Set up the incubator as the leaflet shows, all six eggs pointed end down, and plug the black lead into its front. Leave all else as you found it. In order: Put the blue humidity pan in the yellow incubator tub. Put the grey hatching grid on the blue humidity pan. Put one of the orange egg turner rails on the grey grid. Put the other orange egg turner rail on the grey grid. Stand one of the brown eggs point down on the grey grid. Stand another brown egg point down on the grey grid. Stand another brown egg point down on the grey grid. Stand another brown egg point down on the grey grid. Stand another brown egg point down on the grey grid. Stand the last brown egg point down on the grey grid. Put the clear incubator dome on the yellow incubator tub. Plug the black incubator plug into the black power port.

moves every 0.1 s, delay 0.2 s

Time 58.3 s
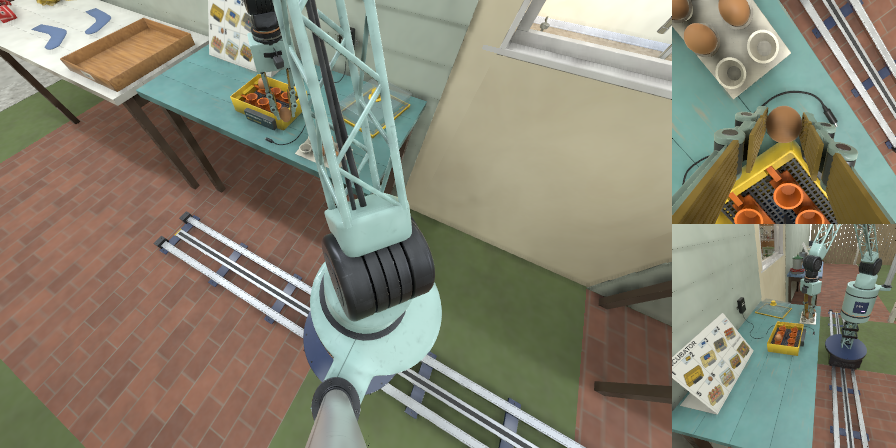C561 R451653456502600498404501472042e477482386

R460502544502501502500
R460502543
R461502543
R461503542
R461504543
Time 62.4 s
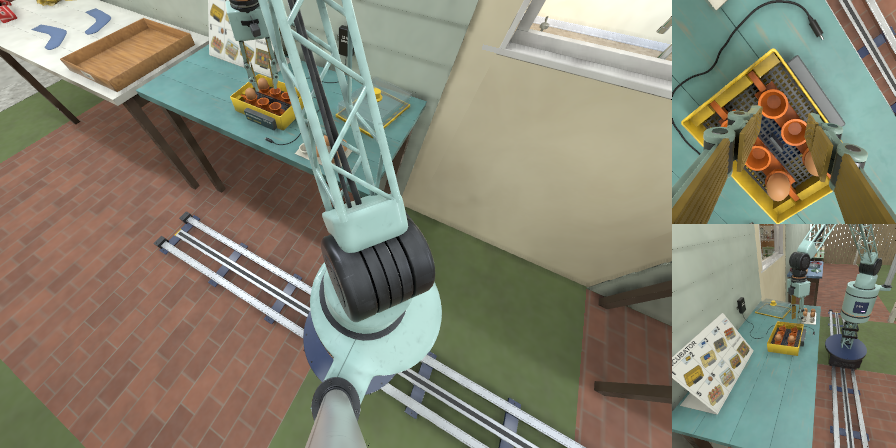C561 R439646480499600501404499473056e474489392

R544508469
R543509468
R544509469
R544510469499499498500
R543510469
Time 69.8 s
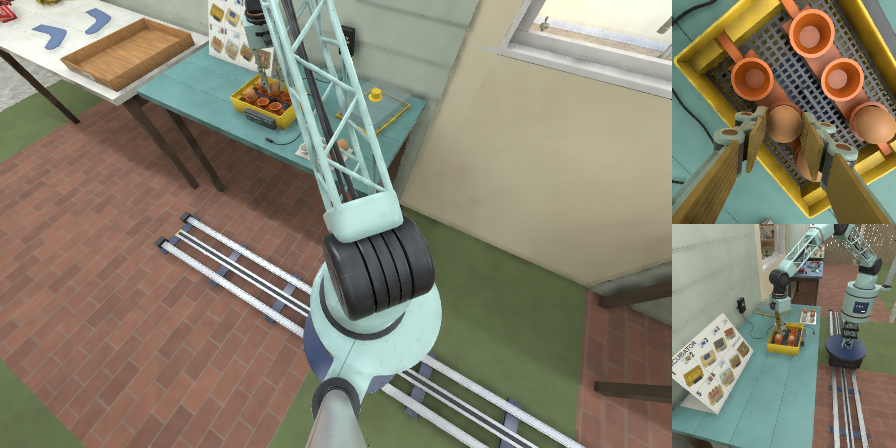C561 R436665511500600500404500473051e470520415

R500494500
R500486500
R500472499
R501460498
R505454491
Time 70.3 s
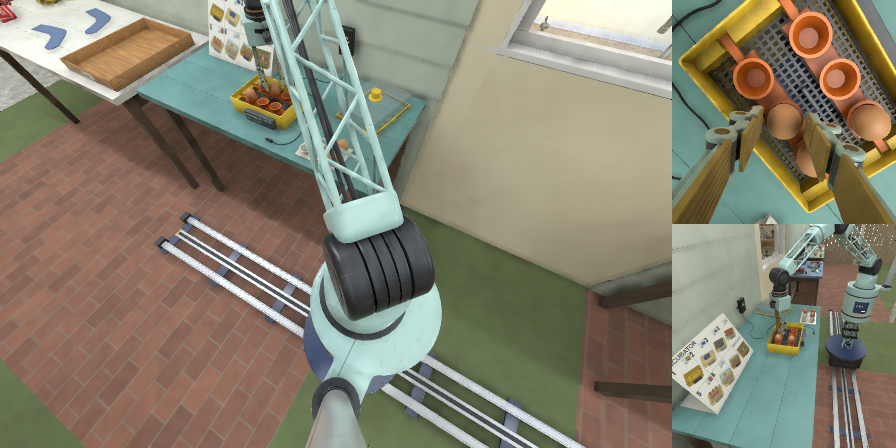C561 R436659510500600500404500473053e471517413

R512455481
R518467470
R524481461
R526495456498500500503
R527504454
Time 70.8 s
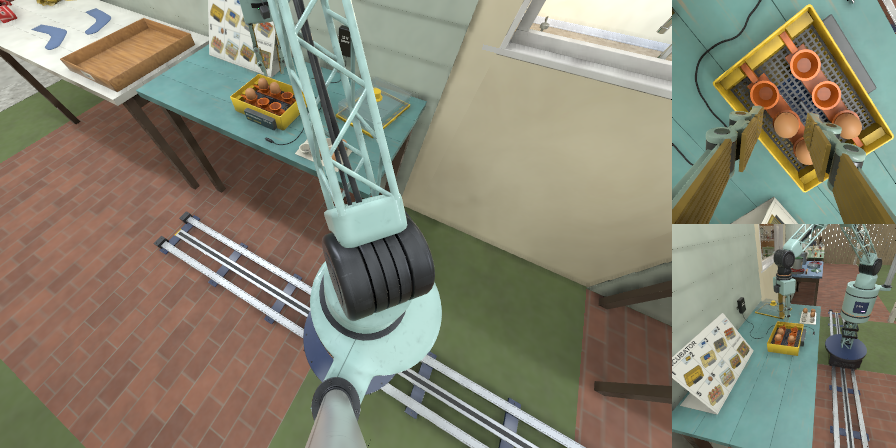C561 R443640499500600502404500473053e477497401

R527509454498500499500
R527512455
R527512455
R527512455
R527511455
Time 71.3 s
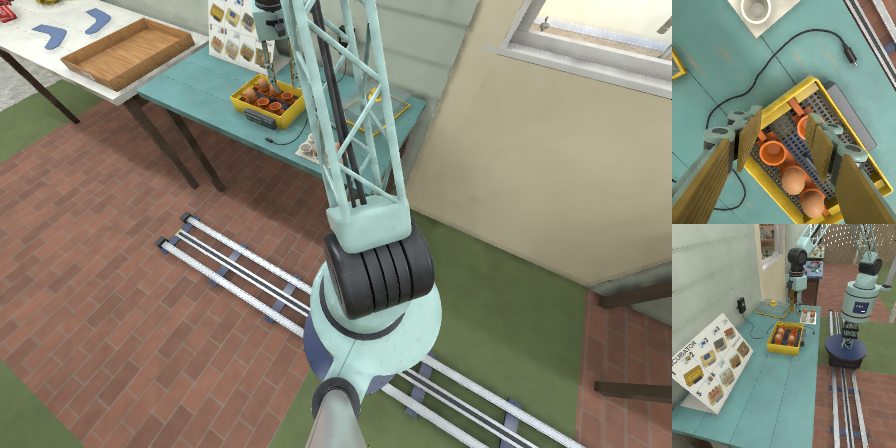C561 R457644474499600502404500473056e484482388

R527511456
R527512456
R527513455498499499500
R527513455
R526513455
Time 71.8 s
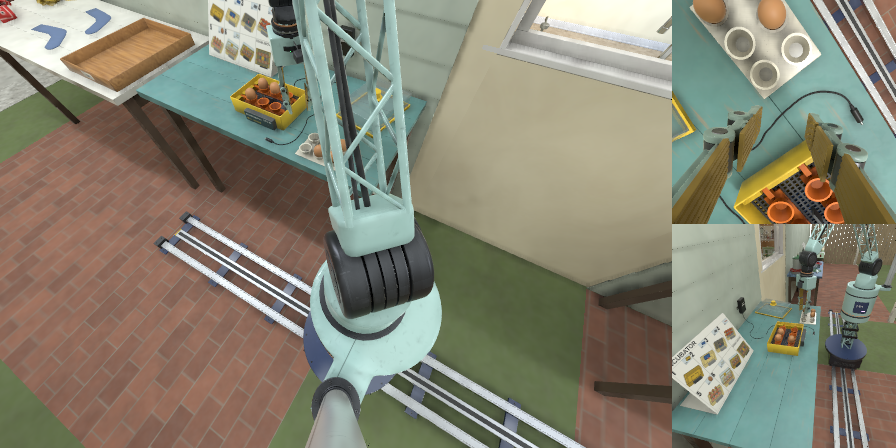C561 R471651451499600502404500472056e491473380

R525513457
R525514457
R523514463
R516513474
R508509486
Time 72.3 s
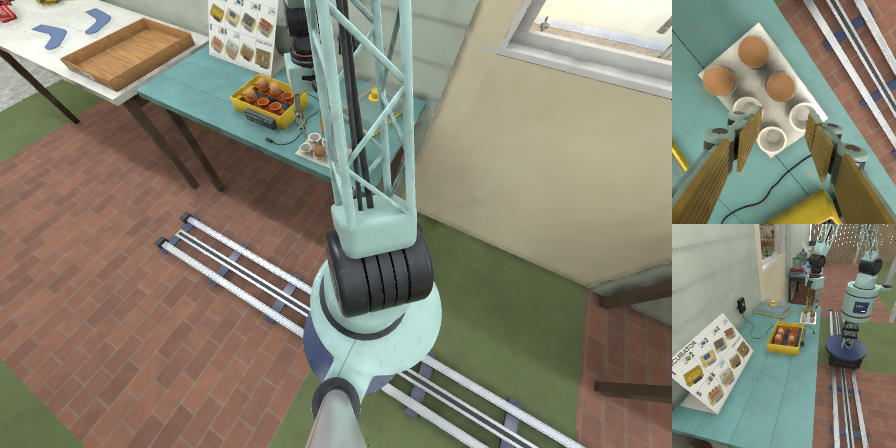C561 R485658428499600502404500472056e497468375

R503504495
hold
hold
hold
R500508500
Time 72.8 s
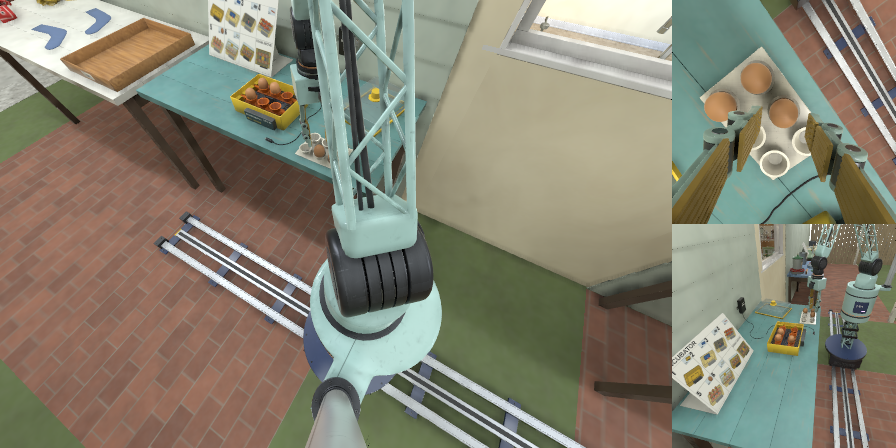C561 R487660424500600500404500472056e497468376

R500516501
R500523501
R500523500
R500521500
R500518500
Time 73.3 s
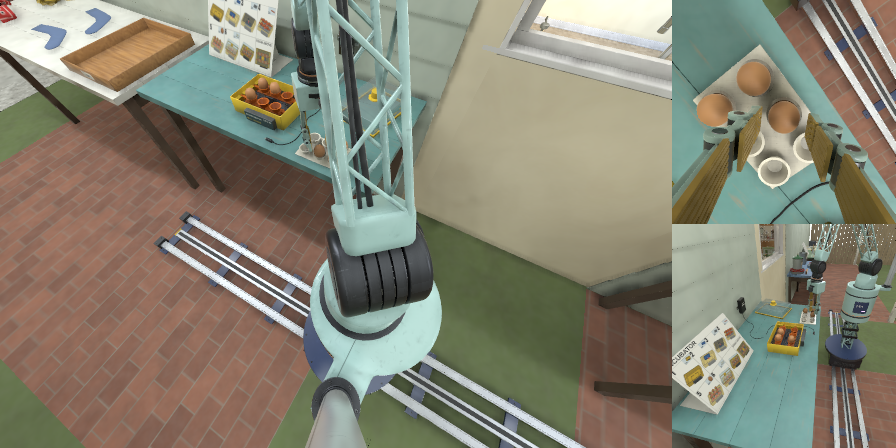C561 R487669425500600500404500472056e496474383

R501510500
hold
hold
R500500499500500500484
hold
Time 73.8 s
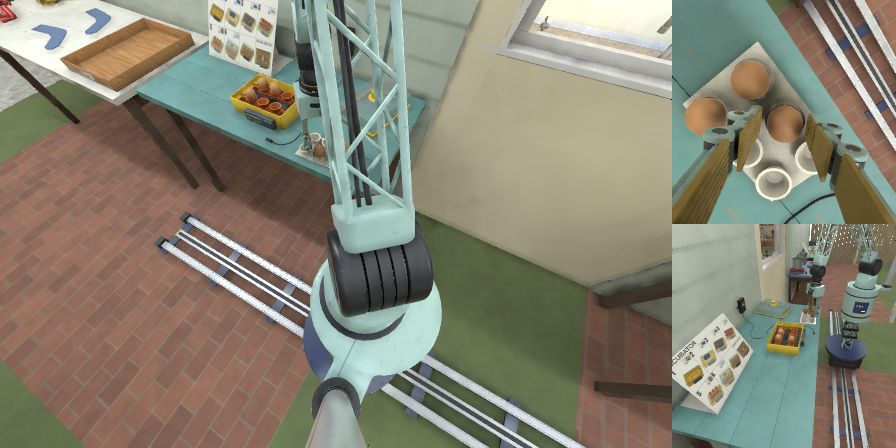C561 R487674425500600500404500472056e495478387

R500500500
hold
hold
R500500500500500500496
hold
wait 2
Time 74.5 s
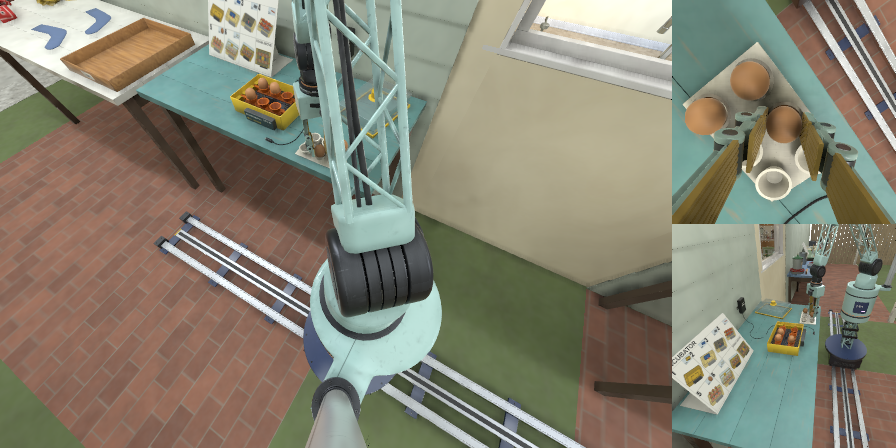C561 R487674425500600500404500472042e495478387

hold
R499489500
R499477501
R496461503
R491455510
R480463521
R469478534
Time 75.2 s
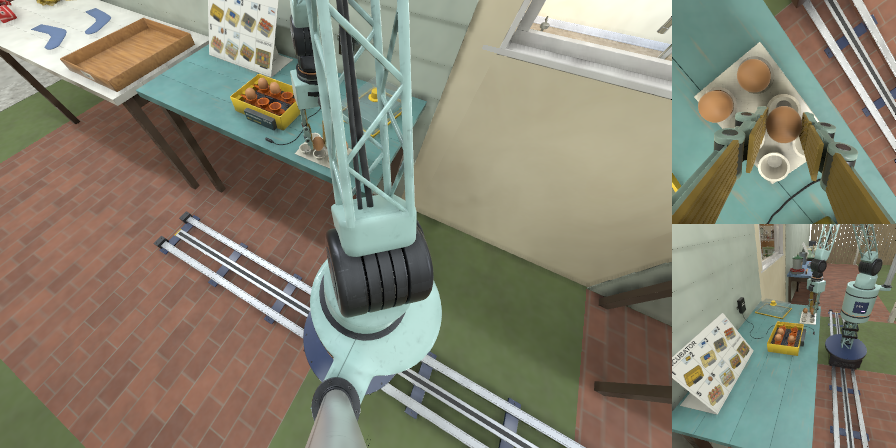C561 R485659427500600501404500472042e497469376

R462493542
R461498542
R460501543
R460501543
R460501543
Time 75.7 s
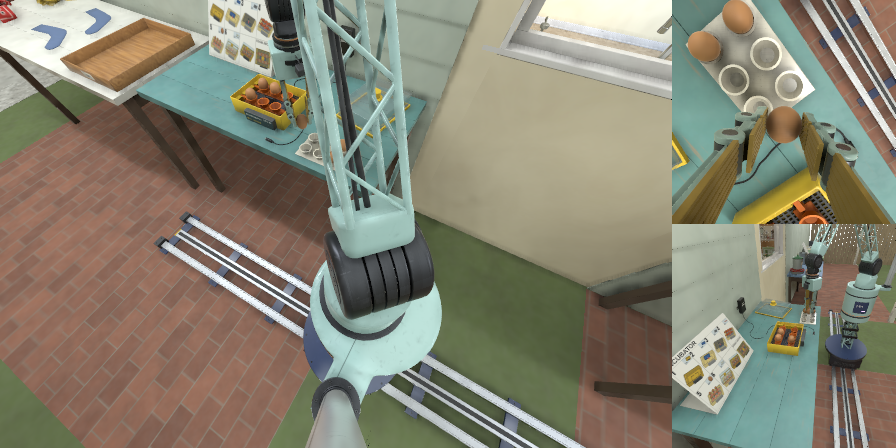C561 R467653446502600498404501472042e487474381

R460501543502501502500
R460501543
R461501542
R460502542
R460503542
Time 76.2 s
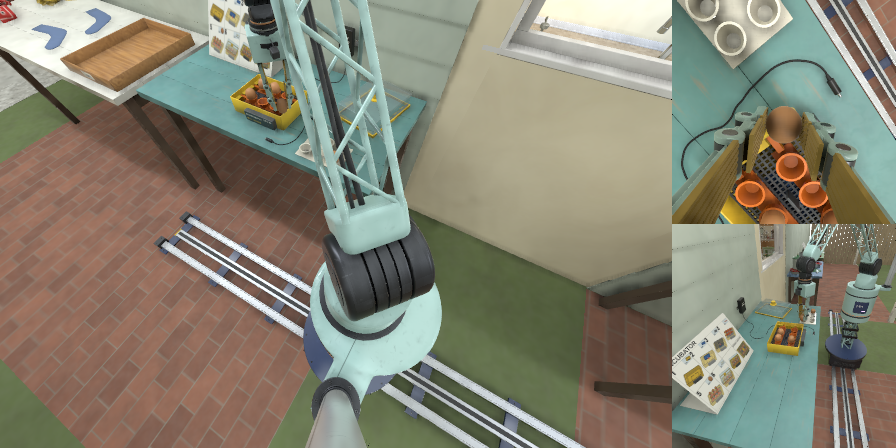C561 R446653469501600498404501473042e476487391

R461504543
R463505541
R471507532
R480508522
R489506511
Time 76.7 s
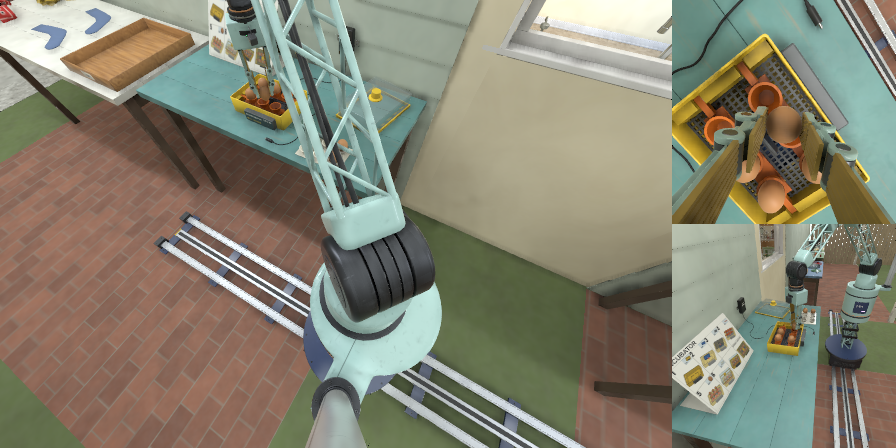C561 R428655489501600498404501473042e465504402

hold
hold
hold
R500506499
R500512499
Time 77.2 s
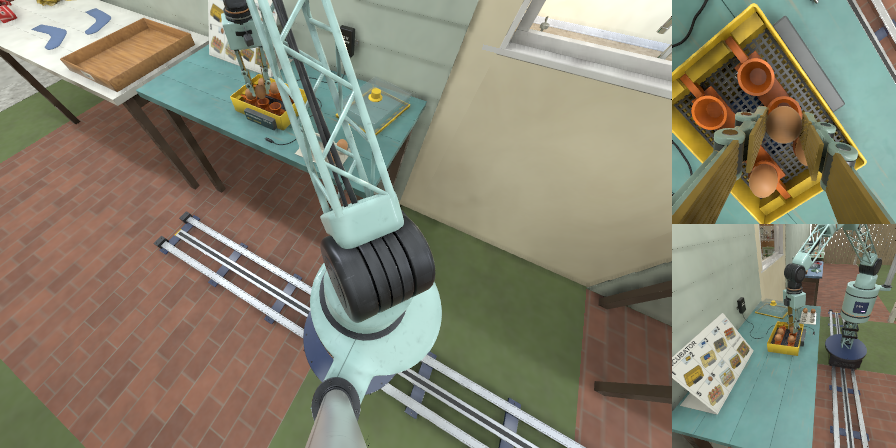C561 R425656492500600500404500473042e464505403

R500516499
R500515500
R500512500
R500510500
R500506500
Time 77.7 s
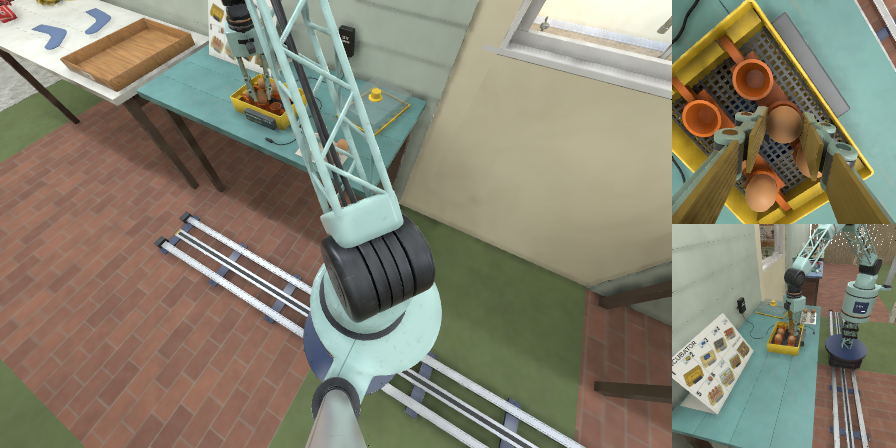C561 R425663492500600500404500473042e463509405

hold
hold
R500501500500501500511
hold
hold
hold
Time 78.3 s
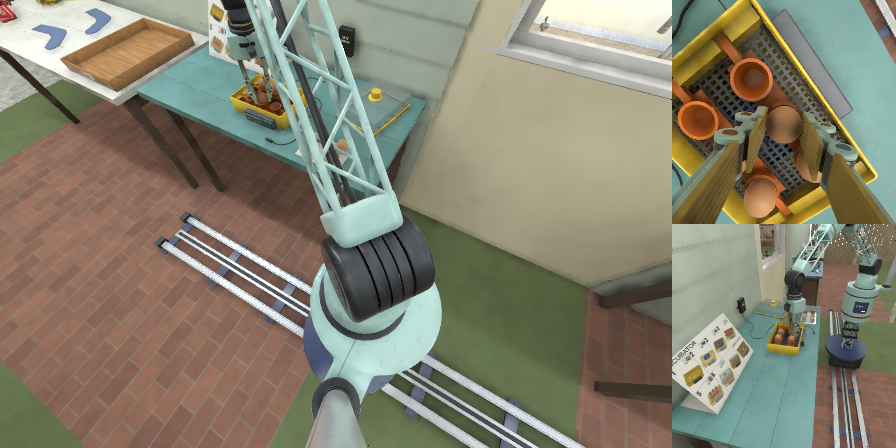C561 R425665492500600500403500474047e463510405

R500494500
R500485500
R501472499
R502459498
R508453494
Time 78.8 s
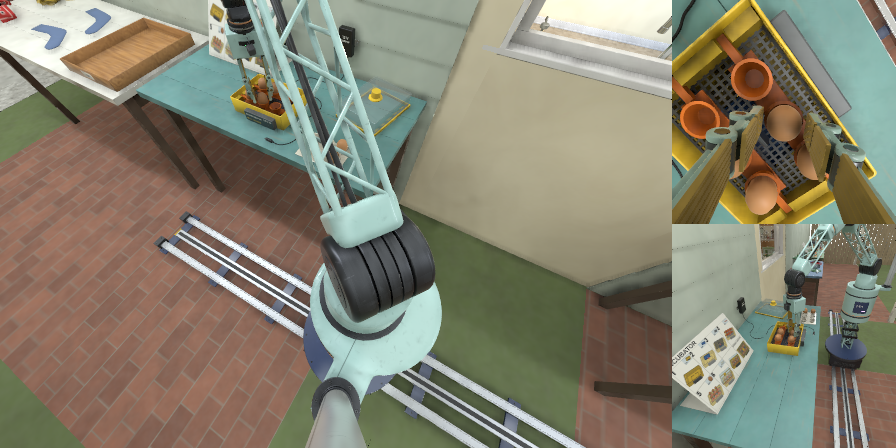C561 R425661492500600500403500474053e464506403

R519458487
R530474479
R539492473499499499500
R543505470499499499503
R544510469
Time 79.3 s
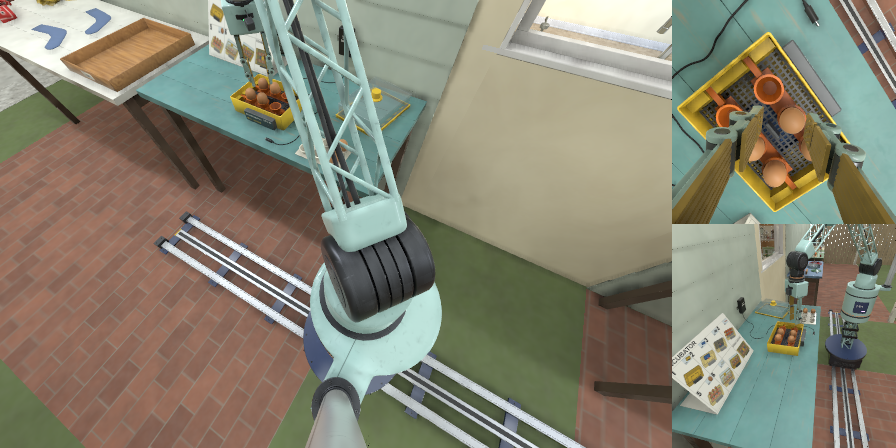C561 R434642485499600501404500474053e473490393

R545509469
R544509468
R543509469
R544509469
R544509469
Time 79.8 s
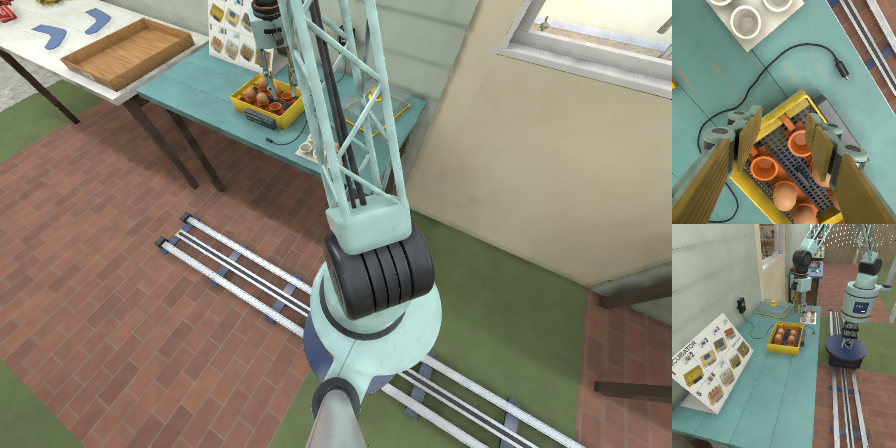C561 R458647468499600501404499473056e485479386

R544509469
R544509469
R544509469
R543510469
R543510469
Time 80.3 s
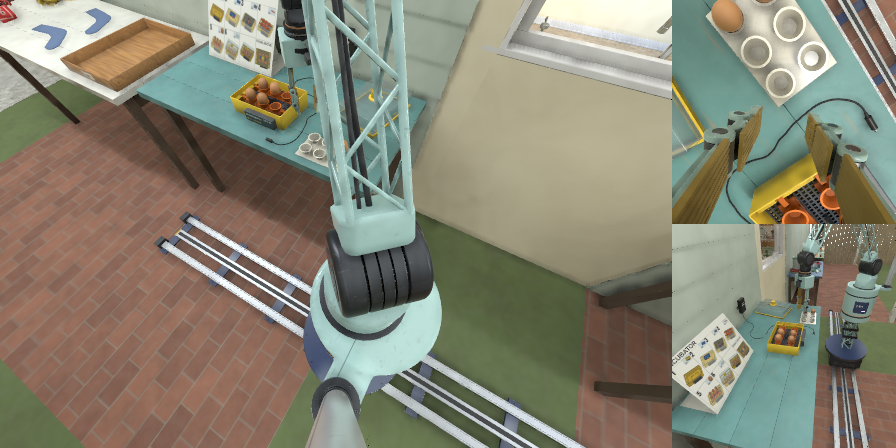C561 R481652452499600501404499473056e498472381

R543511470
R542512470499499499500
R536512474
R526511482
R515508490
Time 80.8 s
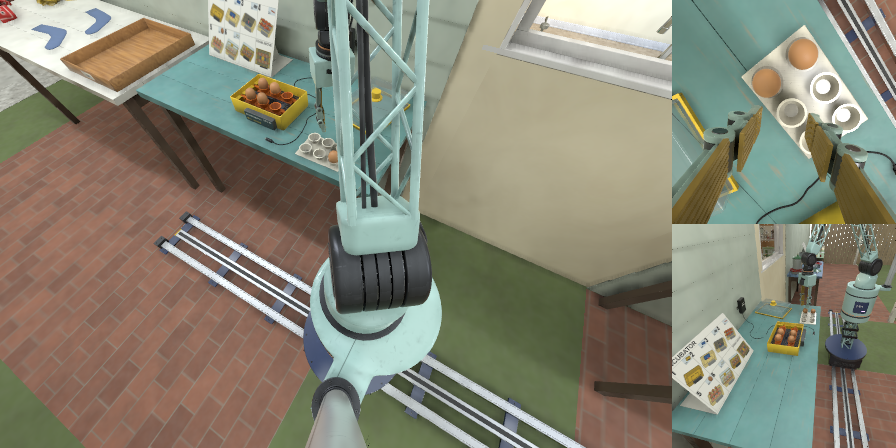C561 R503658436498600501404499472056e511469379

R506505496
hold
R499500500499500498500
hold
hold
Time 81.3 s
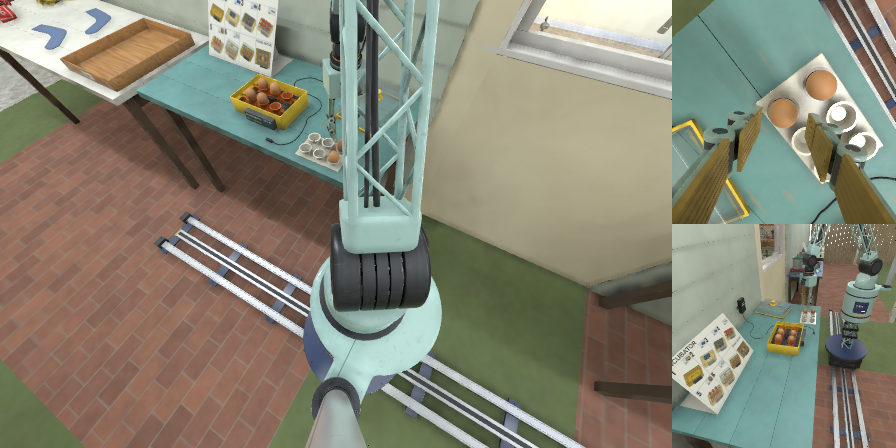C561 R509660432499600501404500472056e512470380

hold
R500507501
R501515501
R501522501
R500524500
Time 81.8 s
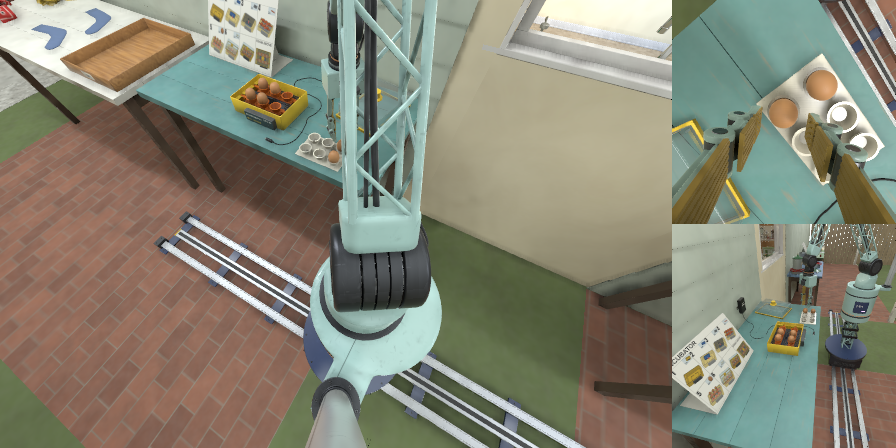C561 R509662432500600500404500472056e512472383

R500522500
R500518500
R500509499
R500503499
hold
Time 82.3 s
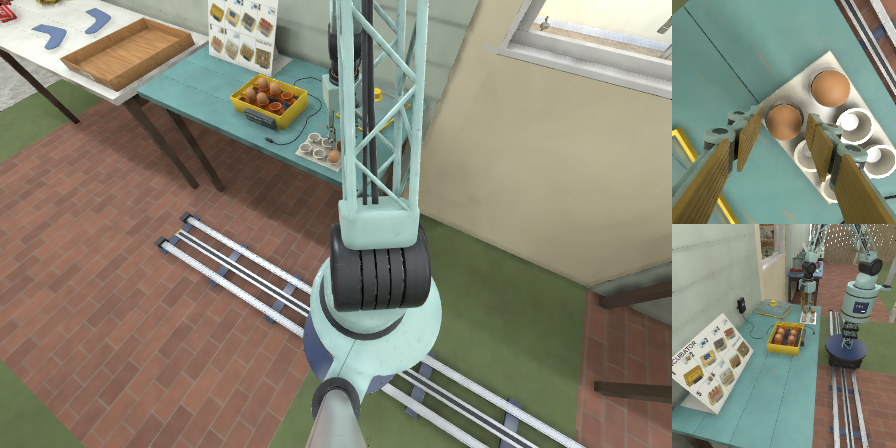C561 R509673432500600500404500472056e511479390

R500500500500500500484
hold
hold
hold
hold
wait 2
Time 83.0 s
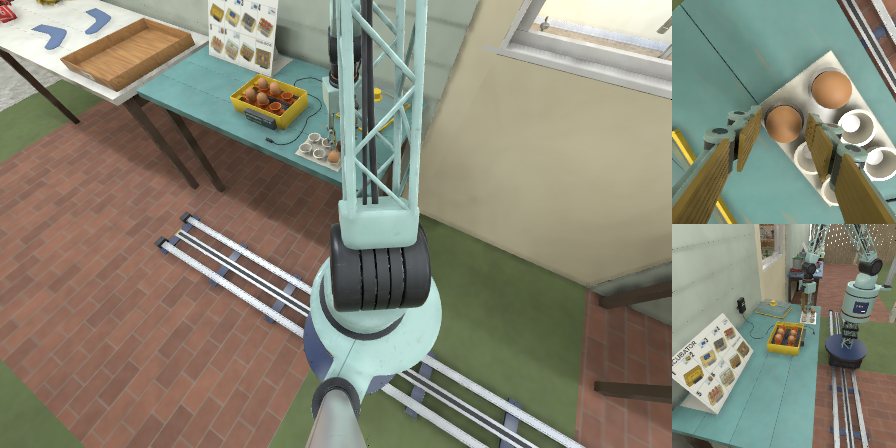C561 R509673432500600500404500472056e511479390

hold
hold
R500500500500500500497
R500500500500500500497
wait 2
R500491500
R499480501
R497465503
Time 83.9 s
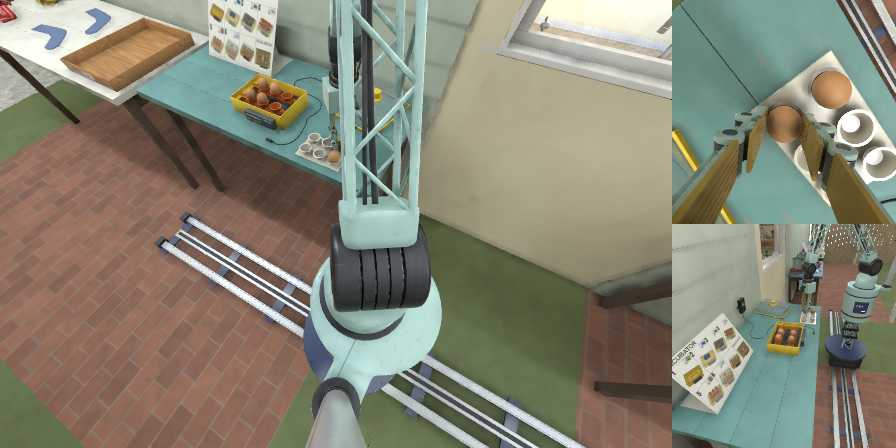C561 R509672432500600500404500472042e511478389

R493458508
R486458517
R478465527
R471478535
R467488539
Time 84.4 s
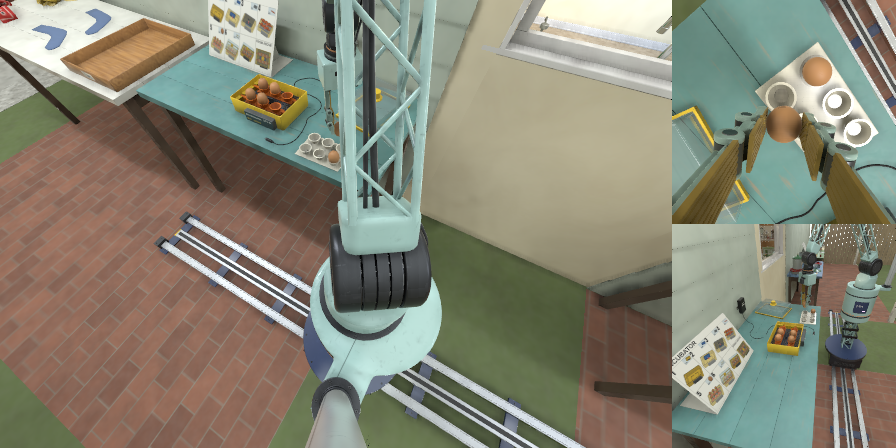C561 R503653439501600500404501472042e509468377

R466497541
R466502541
R466503541501501501500
R465504540
R465504540
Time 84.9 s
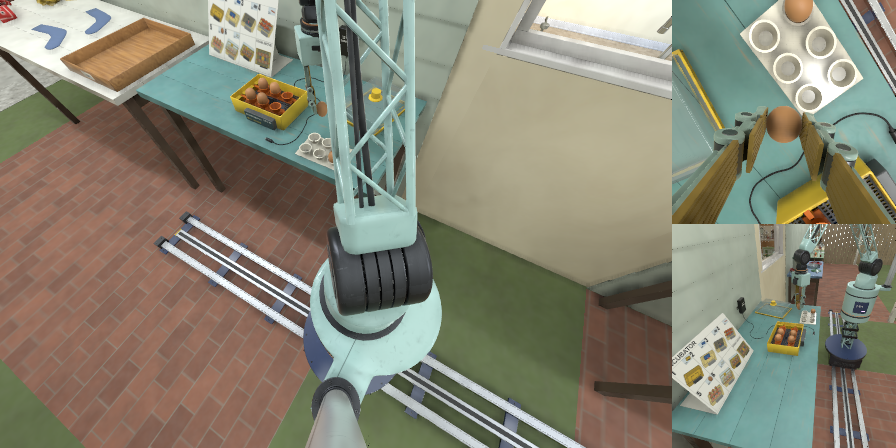C561 R486650459501600498404501473042e499476385

R465504541
R466504541
R466504541
R465505541
R465505541
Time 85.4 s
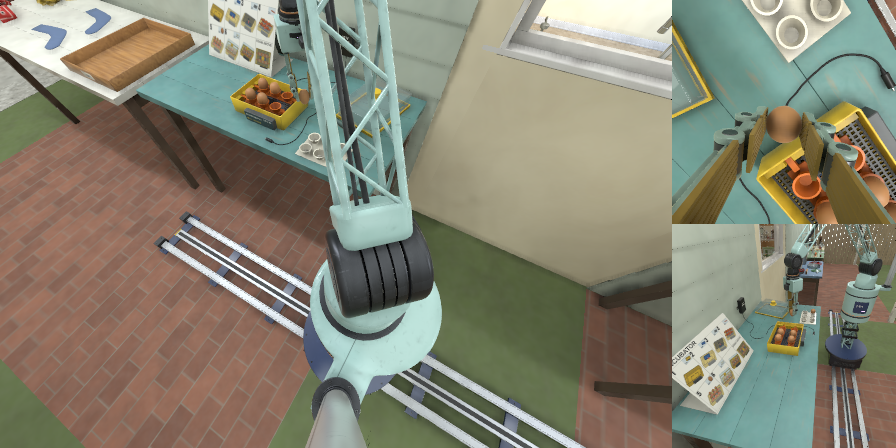C561 R468652481501600498404501473042e488489397

R466507540
R469507538
R476509529
R483509519
R492505510
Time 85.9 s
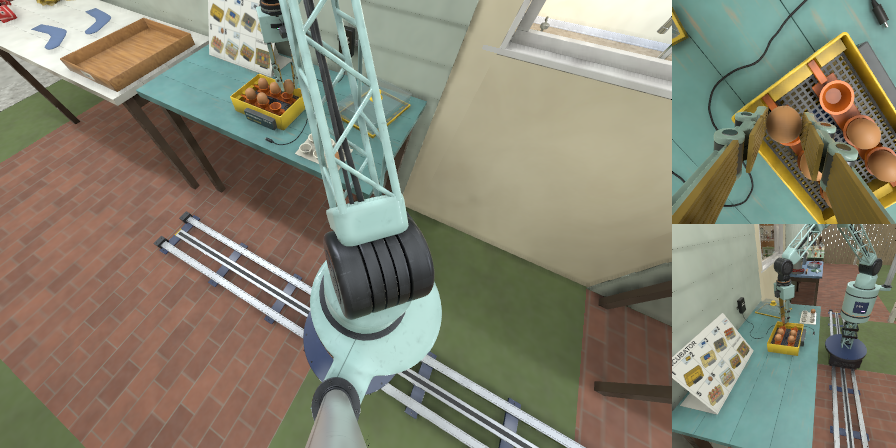C561 R452655500502600498404501473042e479505408

R498502504
hold
hold
R500506500
R500512500
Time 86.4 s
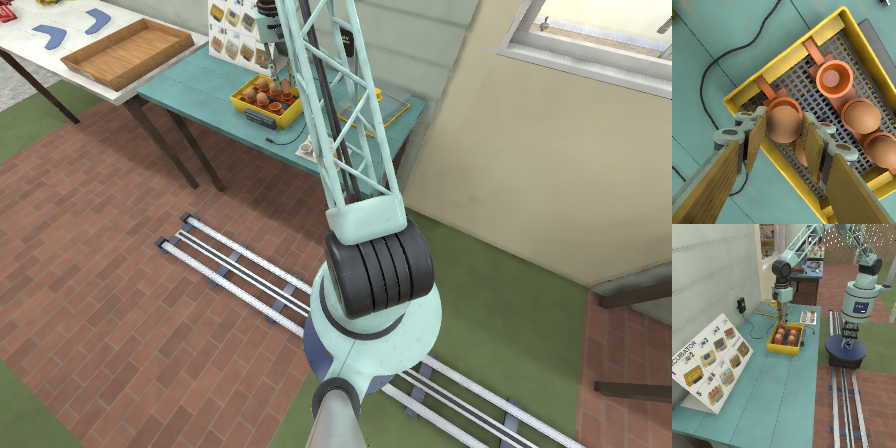C561 R450656503501600500404500473042e478507409

R500516500
R500515500
R500513499
R500511500
R500506500
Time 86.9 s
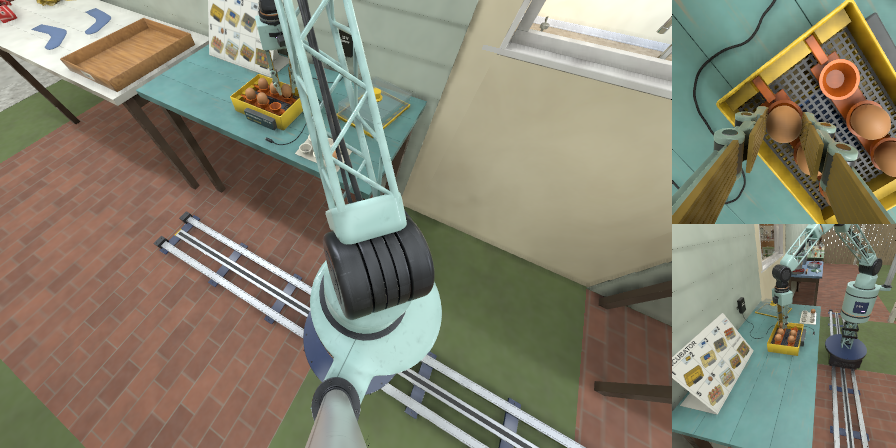C561 R450663502500600500404500473042e478510411

hold
hold
R500501500500500500511
hold
hold
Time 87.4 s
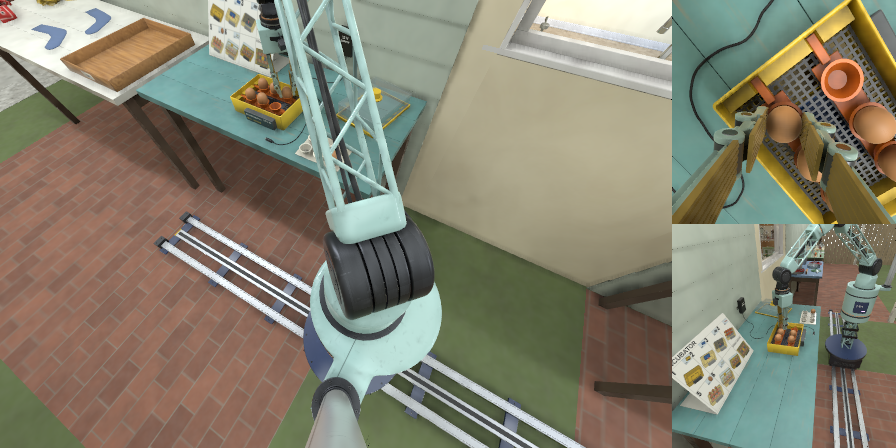C561 R450664503500600500404500473042e478511411

hold
R500494500
R500486500
R500472499
R501460498
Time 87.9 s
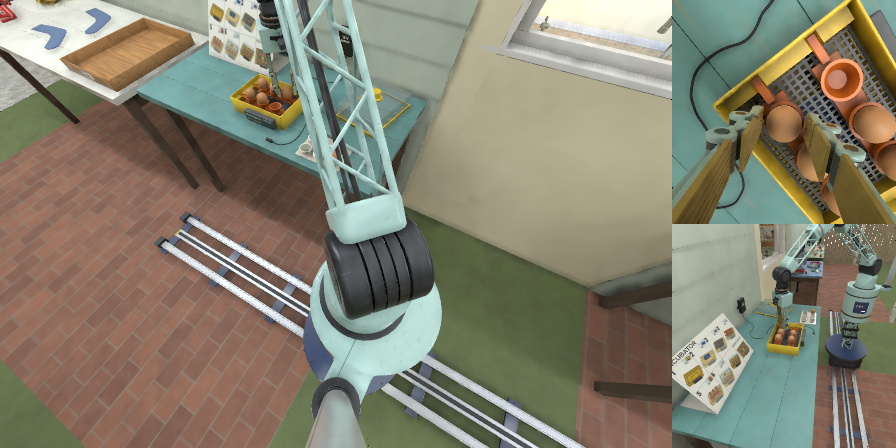C561 R450662503500600500404500473053e478509410

R505453491
R511455481
R518467470
R524482461
R526496457499500500503
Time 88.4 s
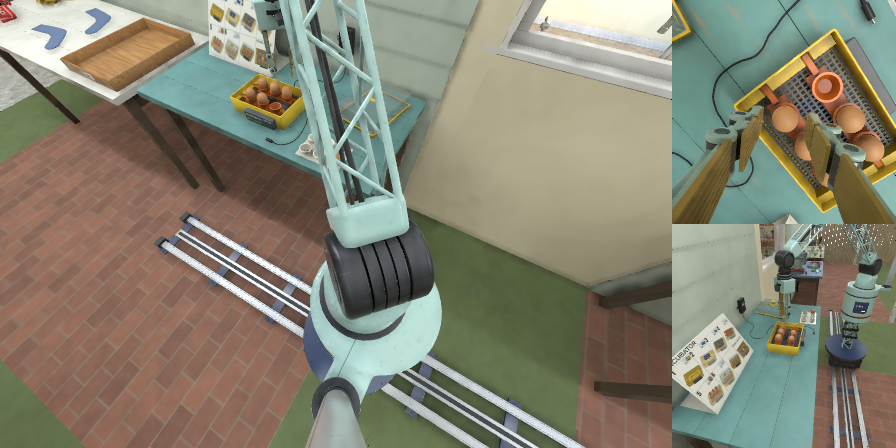C561 R454641495500600501404500473053e483493399

R527504455
R527509455
R527511455
R527511455
R527512455
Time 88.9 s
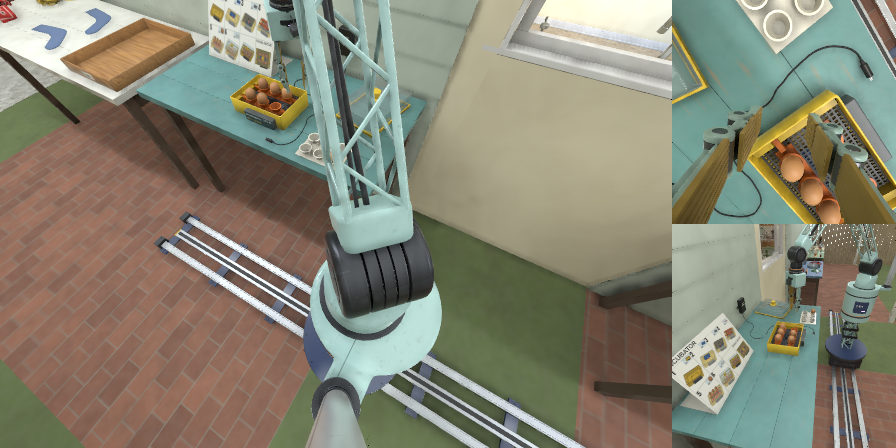C561 R468643472499600502404500473056e491478386

R527512455
R527512456
R527511455
R527512455
R526513456498499499500
